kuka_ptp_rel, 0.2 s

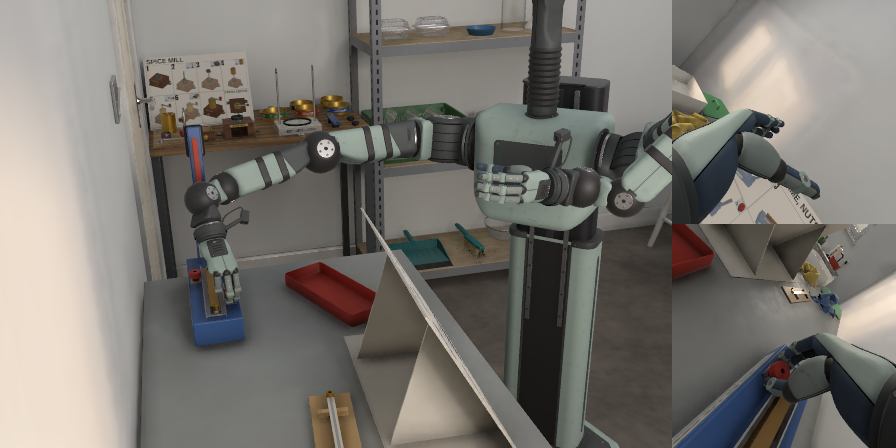R joints 99 40 20 27 -36 -69 -58, 608 -419 69, 0 1 -100, 56 83 1, 14, tips 16 23 104, 19 50 103, 5 49 102, -9 36 47. L joints 143 34 20 137 -60 50 0, 485 48 356, 37 -91 17, -91 -39 -10, 81, tips 13 10 103, 18 -89 104, 3 -89 105, -11 -90 102. Torso joints 666. Base. Camera 1606 509 755, -77 -52 -37, -54 84 -4

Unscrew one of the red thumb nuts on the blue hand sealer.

R: PTP_REL {A1 0.50, A2 -0.06, A3 -1.11, A4 0.64, A5 -0.63, A6 0.90, A7 0.86}
R: GRIP(0.3)
R: SET_thumb({thumb_x -0.3, thumb_y -2.5, thumb_z 0.7})
